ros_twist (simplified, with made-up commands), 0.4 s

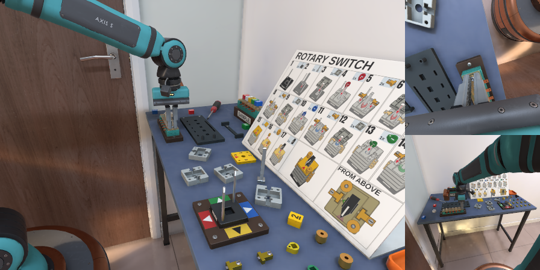R 529 226 832, 0 0 -100, -100 -2 0, 7. Camera 488 -516 1119, 17 90 -40, 98 -19 0

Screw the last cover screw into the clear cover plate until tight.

twist: {linear: {x: 0.000, y: 0.000, z: 0.000}, angular: {x: 0.00, y: 0.00, z: -1.99}}
gripper: {position: 0.000}
